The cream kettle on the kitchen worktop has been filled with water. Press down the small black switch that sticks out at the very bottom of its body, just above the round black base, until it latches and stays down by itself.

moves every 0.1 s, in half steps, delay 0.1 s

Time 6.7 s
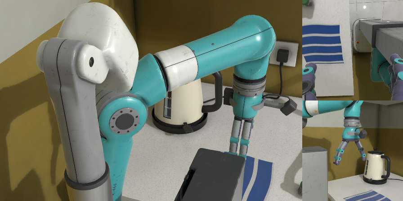C533 R540640421500600500461500408106t500437622i510562623m490562623e481601399

hold
Rt500506503i500497501m500497501
Rt500527508i500483506m500483506
Rt500555507i500465509m500465509
Rt500576493i500455506m500455506
Rt500573479i500459502m500459502
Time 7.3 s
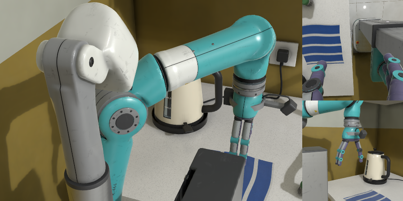C533 R540640421500600500461500408074t500461630i510549629m490549629e481601399

hold
Rt500519489i500494500m500494500
Rt500507495i500495499m500495499
Rt500504497i500486492m500486492
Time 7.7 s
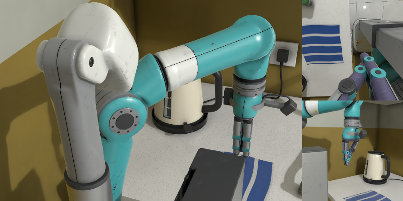C533 R540640421500600500461500408000t500518620i510519632m490519632e481601399

Rt500493501i500485476m500485476
Rt500489501i500489464m500489464
Rt500484501i500496467m500496467
Rt500485503i500500479m500500479
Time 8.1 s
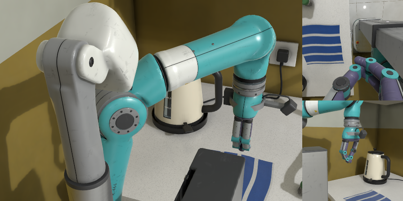C533 R540640421500600500461500408000t500516619i510507614m490507614e481601399

Rt500481509i500501485m500501485
Rt500480512i500499488m500499488
Ri500499489m500499489
R497504508
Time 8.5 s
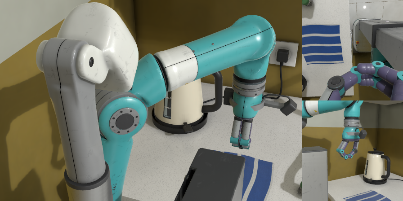C533 R540640421500600500461500408000t500523606i510512602m490512602e481601399

R495508521503500499500t500482514
R487516547507500500500t500481515
R479528573510498502500i500499491m500499491
R475536589512498504500
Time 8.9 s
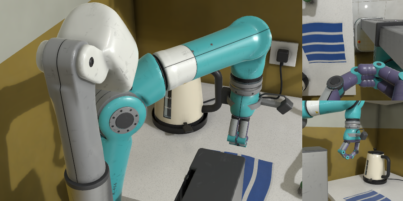C533 R539642426500600502462502408000t500523604i510513601m490513601e480601400

R476538595513500502500
R476538595513500502500
R475538592513500502500
R475540592516498501500t500480516
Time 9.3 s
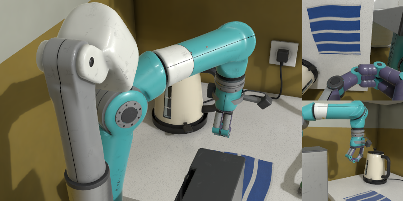C533 R534650446498599510462509408000t500523603i510513600m490513600e480602404

R475540592516498501500
R475540592515500503500i500499492m500499492
R475542592513500502500i500499492m500499492
R477544593514498500500t500480517
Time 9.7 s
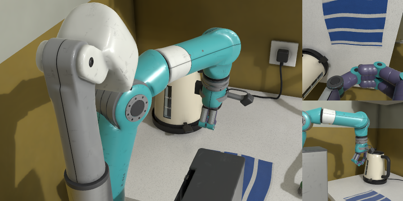C533 R529658466497598519463517409000t500523603i510513599m490513599e482603410

R475546592516498501500t500489507i500500497m500499497
R477548589515500503500t500493505i500499498
R479552587515500503500i500499499m500499499
R481552580514498500500
